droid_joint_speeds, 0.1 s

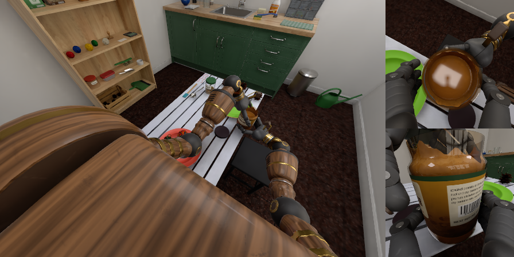R joints 34 -7 42 86 -65 -13, 699 61 70, 34 94 -6, 94 -34 0, 83, tips 0 -50 145, 23 52 146, 0 51 147, -23 51 147. L joints 39 -7 74 -155 95 -145, 700 60 127, 24 -52 -82, -91 -42 0, 114, tips 0 67 145, 23 -65 147, 0 -65 147, -23 -65 147. Torso joints 679. Camera 112 41 673, 49 33 -80, 56 -83 0

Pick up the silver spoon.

[-0.01, 0.00, 0.02, -0.01, 0.00, 0.01, 0.46, 0.000, 0.000, 0.000, 0.000, 0.000, 0.000, 0.000, 0.000, 0.000, 0.000, 0.000, 0.000, 0.01, 0.12, 0.30, 0.13, 0.29, 0.11, 0.10, 0.000, 0.000, 0.000, 0.000, 0.000, 0.000, 0.000, 0.000, 0.000, 0.000, 0.000, 0.000, 0.000]
